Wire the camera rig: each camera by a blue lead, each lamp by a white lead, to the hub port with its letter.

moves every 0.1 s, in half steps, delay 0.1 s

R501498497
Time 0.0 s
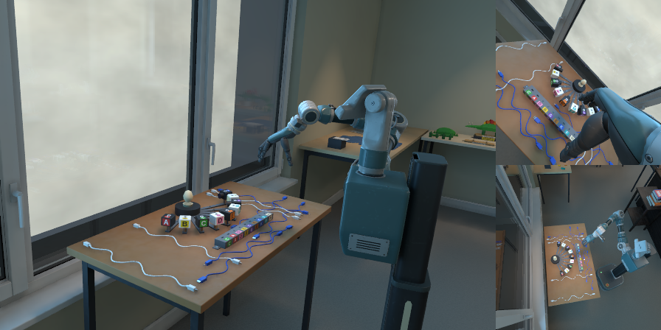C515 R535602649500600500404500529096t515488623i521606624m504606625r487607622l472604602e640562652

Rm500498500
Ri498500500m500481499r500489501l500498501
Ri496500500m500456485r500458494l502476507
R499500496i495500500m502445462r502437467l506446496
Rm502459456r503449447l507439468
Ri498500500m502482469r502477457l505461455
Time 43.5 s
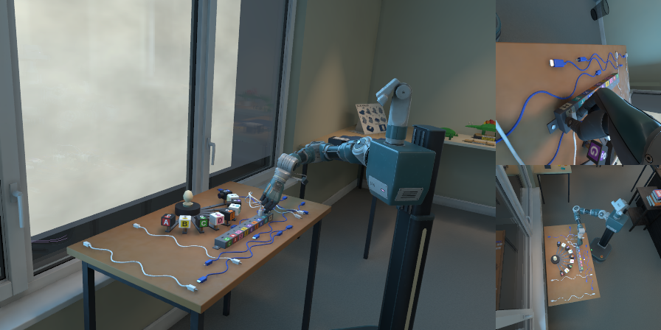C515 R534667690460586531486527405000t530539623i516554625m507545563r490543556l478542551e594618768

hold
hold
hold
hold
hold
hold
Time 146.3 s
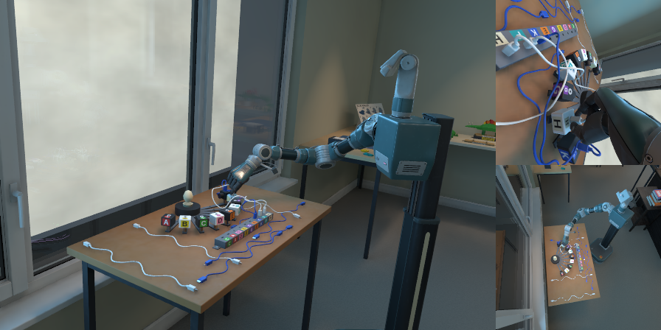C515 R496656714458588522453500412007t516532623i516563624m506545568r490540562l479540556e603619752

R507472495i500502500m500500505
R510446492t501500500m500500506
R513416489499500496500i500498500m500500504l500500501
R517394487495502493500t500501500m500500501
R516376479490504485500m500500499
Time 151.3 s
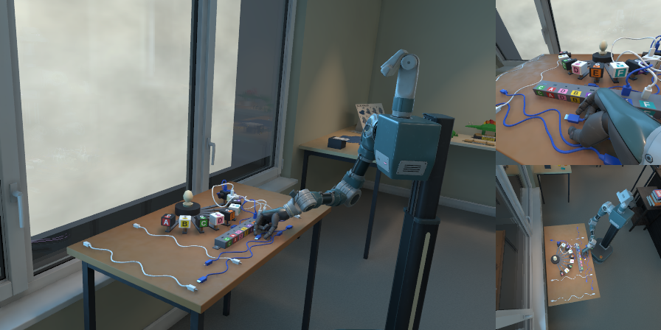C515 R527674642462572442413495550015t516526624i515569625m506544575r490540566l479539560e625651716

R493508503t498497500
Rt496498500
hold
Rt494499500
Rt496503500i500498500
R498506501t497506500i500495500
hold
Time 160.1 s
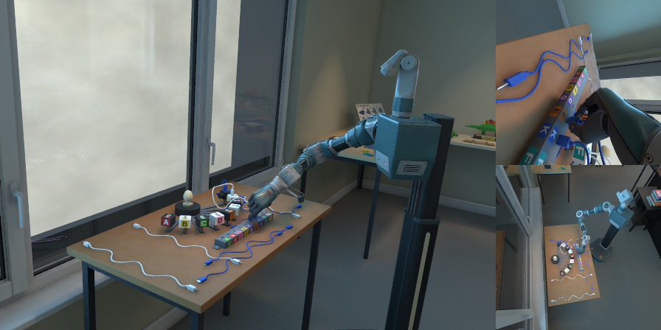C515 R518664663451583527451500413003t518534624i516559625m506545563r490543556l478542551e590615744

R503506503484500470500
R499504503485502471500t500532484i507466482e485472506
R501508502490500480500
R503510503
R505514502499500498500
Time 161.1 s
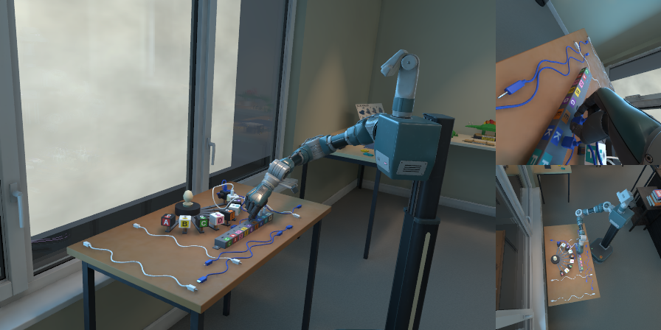C515 R518666664469594516451499413003t516535623i516560625m506545562r490543556l478542551e588609746

R509516507
R508516505
R508516504
R507516502
R503516501
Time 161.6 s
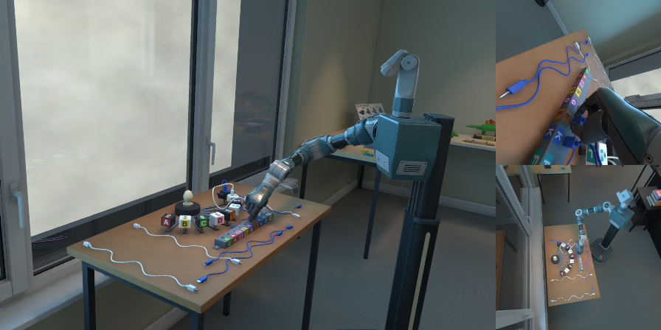C515 R518666664469594515451498413002t515535623i515560626m506545562r490543556l478542551e588610746

R501516502
R502516506
R501516508
R503516507
R505516507
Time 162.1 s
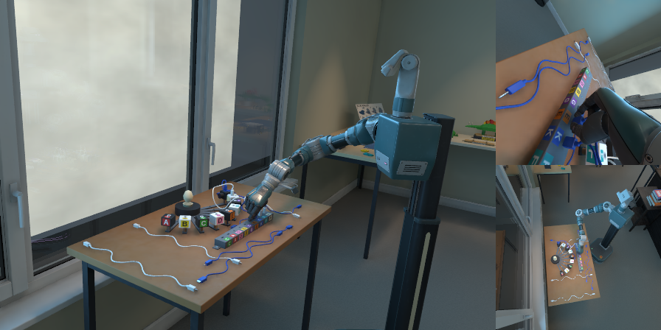C515 R518666664469594515451498413002t516535623i516560626m506545562r490543556l478542551e588610746

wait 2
R503510503t503528487i506468484m500500501r499500501l500500501
R502504499t501514495i503482493m500500504r500499504l501498502
R502502499t500497500i500500499m500499509r500498508l501498505
R502500499t499492501i499507500m500499507r500499506l501498507
Rt500491501i500507499m500500505r500499504l500499506
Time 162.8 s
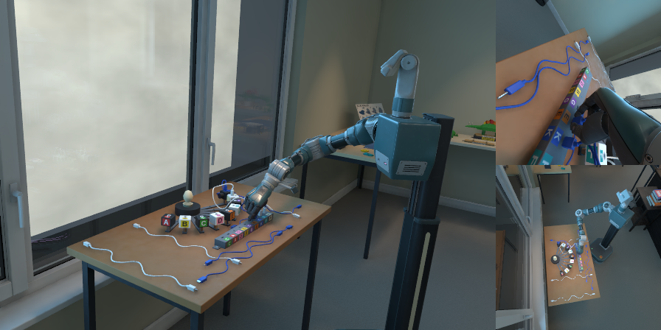C515 R518666664470594516451499413004t515534623i515561626m507544566r490541559l479540553e587610746

R504498499t500492501i500506499m499500504r500500504
R504494499499500496500t500497501i500502500m499500505r500500504
R500488500497500493500m499500505r500500505l500500501
R498486501496500491500i500499501m500500505r500499504
R498484501495500491500t500498500m500500501
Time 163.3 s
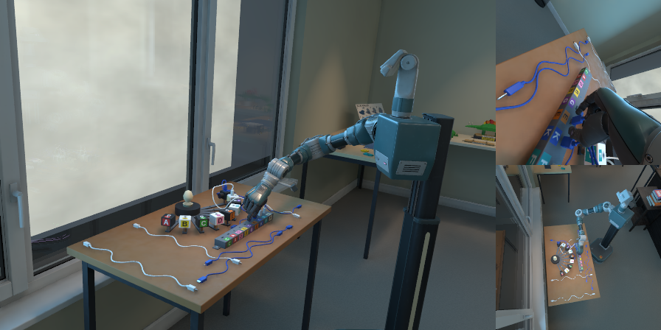C515 R518665664472595515451500413015t515527625i515569625m506544575r490541567l479539559e587608746

R497482499495500493500t500500499m500500499r500500499
R496482500495500493500r500500498
R497484499496500491500t500501500m500500498
R498484501496500491500r500500498
hold
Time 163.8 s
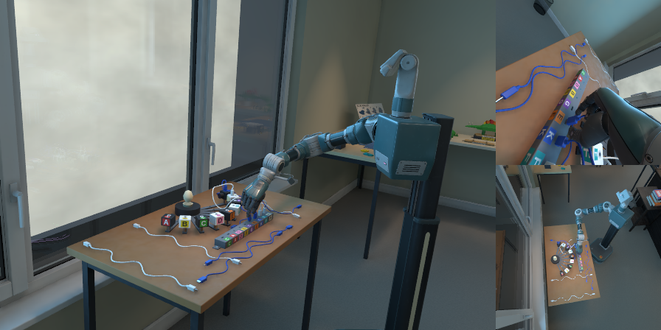C515 R517661664480597512451500413015t515526624i516568626m506544575r490540567l478539560e585606746

hold
hold
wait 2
R503502497
hold
hold
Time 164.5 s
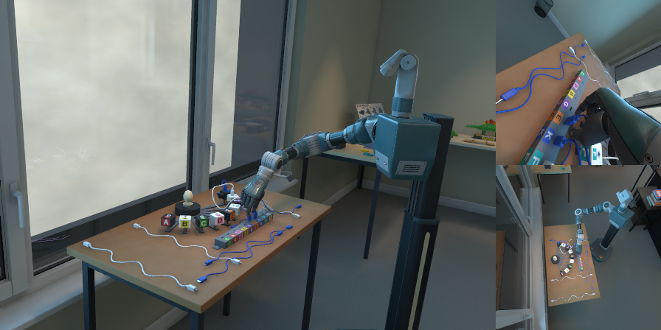C515 R517660664482598511451500413014t515526624i516568626m506544574r490540566l478539560e585605746

hold
R493498494t500505500i500494500
R486496490
R488498492t500505500i500493500
Rt499505500i500493500
R502500499t499504500i500494500
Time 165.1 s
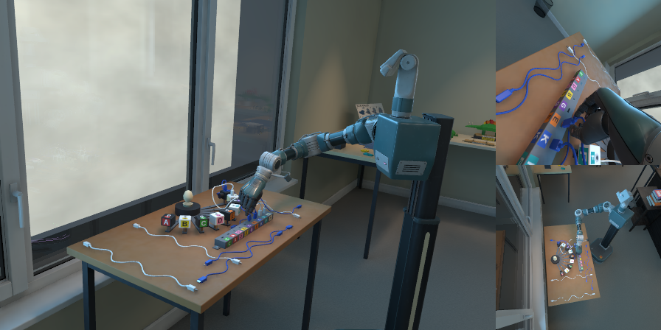C515 R514660663482598511451500413007t515531624i516562626m506544574r490540566l478539560e583605744

Rt500505500
R504502500t501504499i501494498
R507504502t502513496i503485495m500500498r500500498l500501498
R510506503t500503500i500499500m500500501r499500500l501500500
R512510504t500502500i500499500m500500501r500500501
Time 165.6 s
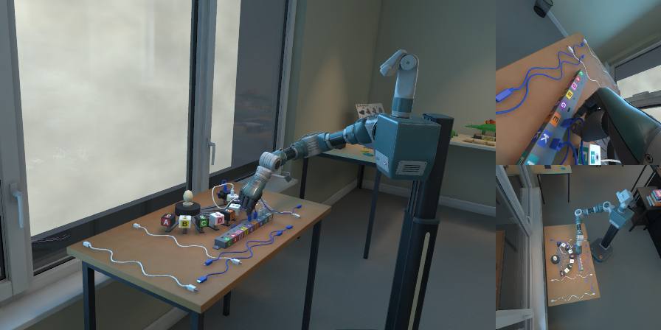C515 R515660663482598511451500413000t515536624i517554625m506544573r490540565l478539559e584605744

R513512506t501508498i501493498m500500499r500500499l501500500
R511516507t502511496i502486495m500500497r500500497l500500497
R508518504t502508497i502489496l501500497
R507520502t502505498i501492497m500500497r500500497
R505522502t502504499i501494498m500500497r500500497l500500498
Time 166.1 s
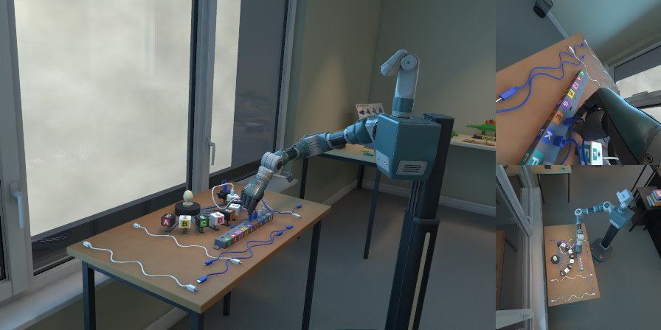C515 R516660664481598510451499413000t514538624i516554626m506544572r490540563l479539557e585605746

R505524502i501495499m500500497
R505526502t502508498i502491497m500500497r500501498l500501498
Rt502510497i502489496m500500497r500501498l500501498
R503520503t502508498i501492497m500500497r500501498
Rt502506498i501494498l500501498
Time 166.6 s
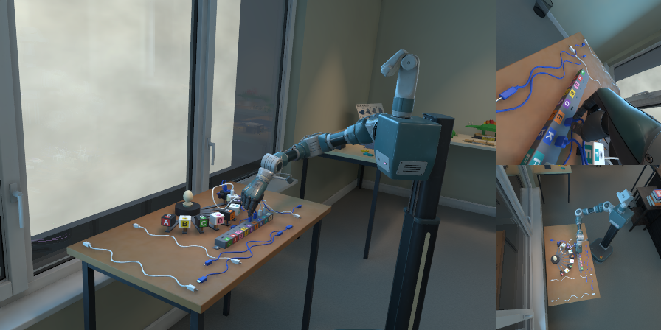C515 R516661664481598510451499413000t514537624i517554625m506544567r490541560l479540554e585606746

R505520507t502505499i501496499r500501499l500501499
R507520506t501504499m500500501r500501500l500500501
R508520505m500500502r500500501
R510520503i500496499m500500503r500500502l501499502
R509520501t501503499i500497499r500500502
R508520499t501502500m500500502r500500502l501500502
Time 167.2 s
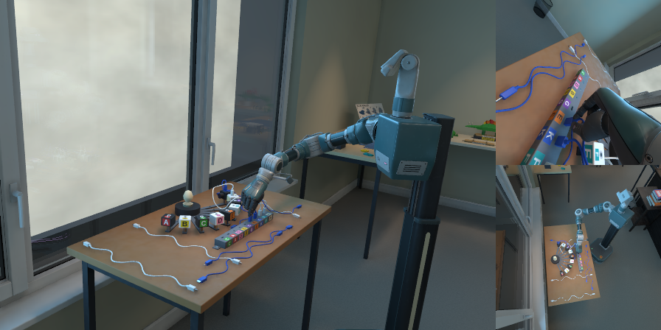C515 R516661664481598509451499413000t514537624i516554626m506544567r490541559l478540554e585606746

R506520498i500498500m500500502r500499502l500500502
R504520499
R503520503i500498499
R504520505m500500501r499500501
hold
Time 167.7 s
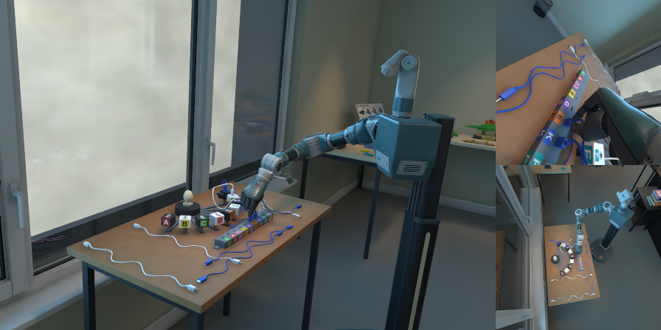C515 R516661664481598510451499413000t514536625i516553626m506544570r491540562l479540556e585606745

R506520504i500498500m500500501r500500501l500500501
hold
hold
hold
R504510500
R502504499t502499500i500503500m500500501r500500501
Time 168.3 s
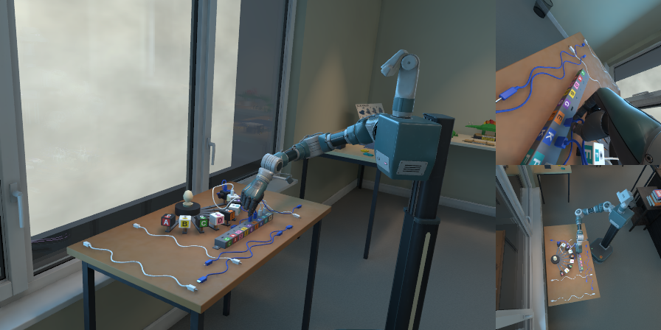C515 R516661664481598510451499413000t514536625i516553626m506544571r490540563l478540557e585606745

R502502499t501492500i499511500m500500502r500500502l500500501
R502500499t501487500i499517500m500500502
R502498499t501487500i499517500m500500502r500500502l500500501
R503492497
R505470496i499503500
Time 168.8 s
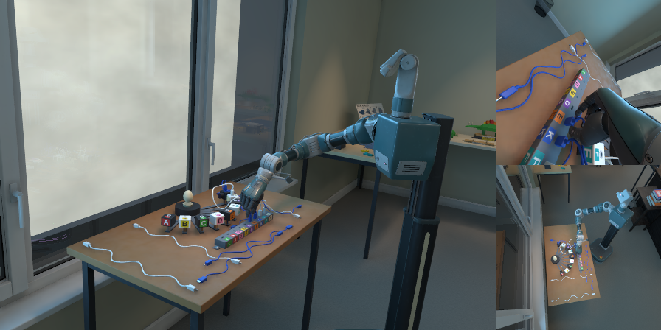C515 R516662664482598511451500413016t515525625i516568626m506544573r490540565l478540558e585606745

R505446496l501499501
R507418497501502502500e489462511
R507398502
R500382517501506504500
R492382535505508507500
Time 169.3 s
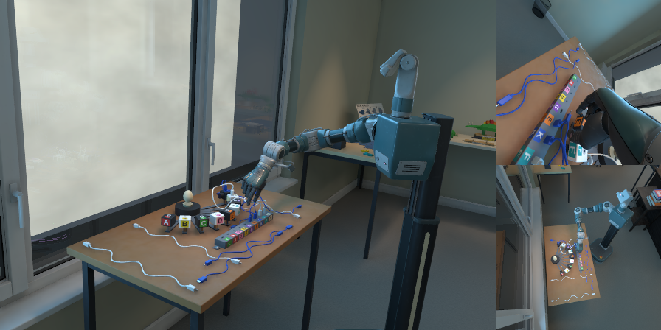C515 R517645664481598511450500413021t515522624i515572626m506544574r490540566l479539559e583599748

R478404568508510510500
R465434594509512512500
R457468612509514512500t499501500
R455492619509516512500
R456504621511516513500e540486538
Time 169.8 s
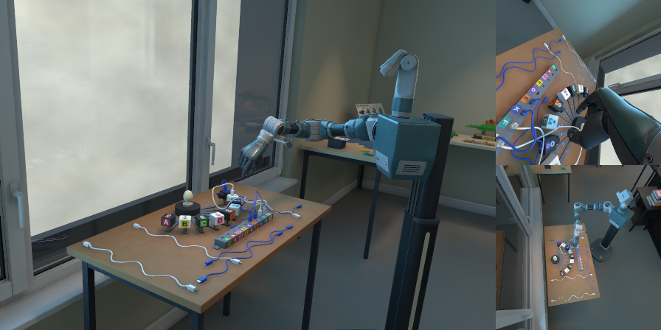C515 R509624684474595519442500419021t515522624i515572626m506544574r490540566l479539559e588589757

R458504621511514513500
R459500620511514513500
R460498622511514513500
R460498622513516512500
R461504619513516512500
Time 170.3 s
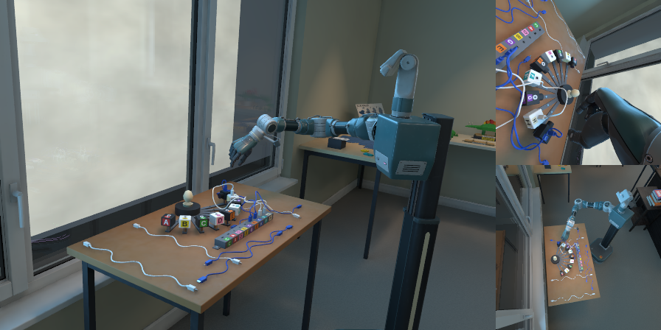C515 R497625717467589531431500427020t515523624i515572626m506544574r490540566l479539559e597586765

R465530611513516512500
R471560599513516512500e510514503
R478594572512512510500e502526495
R483612547512510508500e497540486
R491616522e490546480
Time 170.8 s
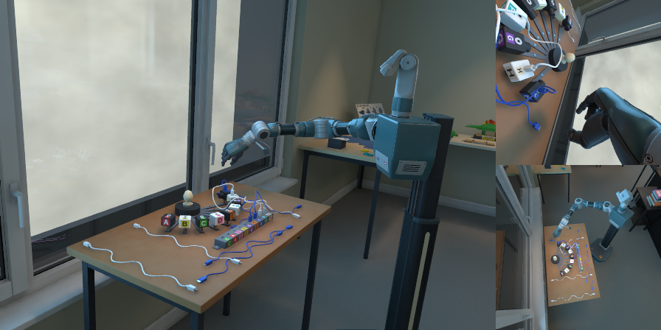C515 R487636745464581545422500437020t514523624i515572626m506544574r490540566l479539559e600589766

R495604510503504503500e490542478
R499582503
R501560502
R502530499
R501510497
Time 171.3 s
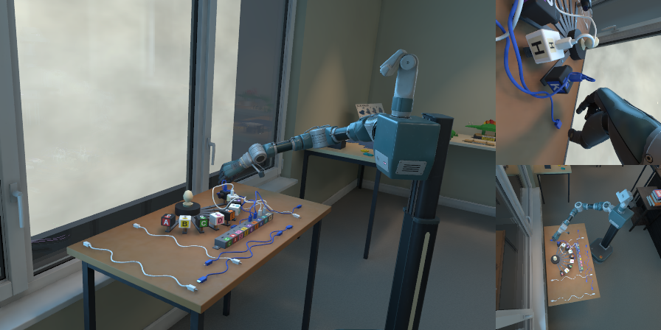C515 R485660750463579549420500440020t514523624i515572626m506544574r490540566l479539559e598598761

hold
R503498497
R502500499
R493512511501496502500
R484526521499492503500
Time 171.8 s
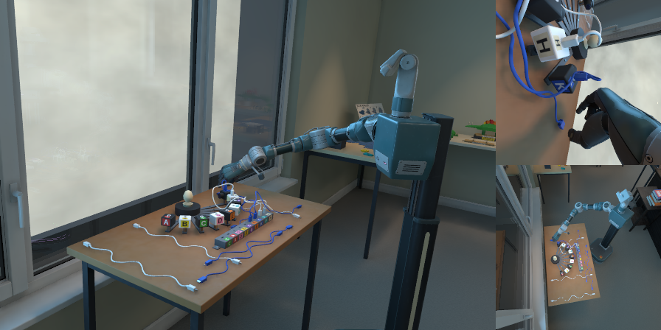C515 R485662750463579549420500440020t514523624i515572626m506544574r490540566l479539559e597599761

R482534526497490503500
R486534525496490506500
R493530515496492506500
R498524507
R502518499501498502500
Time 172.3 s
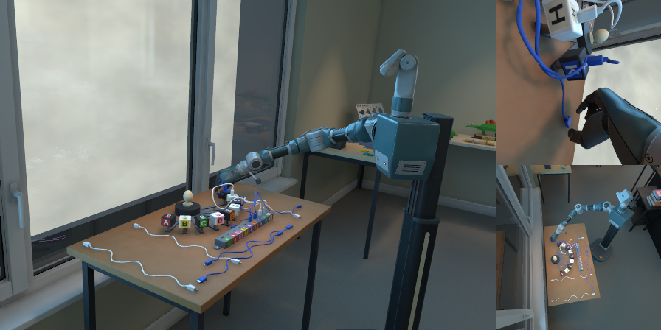C515 R480670756457579544425496434020t514523624i515572626m506544574r490540566l479539559e594600757

R505516496
R505512496
R504510494
hold
Rt502500500
